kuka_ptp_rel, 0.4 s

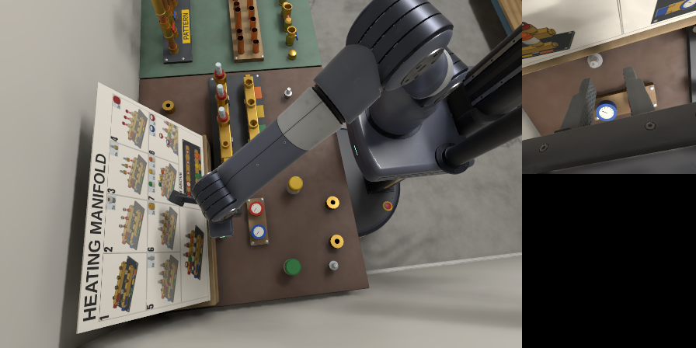R joints -27 52 66 -3 58 28, 570 247 115, 8 -1 -100, 0 -100 1, 34. Torso joints 519. Base. Camera 507 369 801, -6 -31 -95, -99 12 3

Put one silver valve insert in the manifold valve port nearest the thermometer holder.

PTP_REL {A1 -1.76, A2 4.64, A3 -2.37, A4 -0.09, A5 -1.98, A6 2.57}
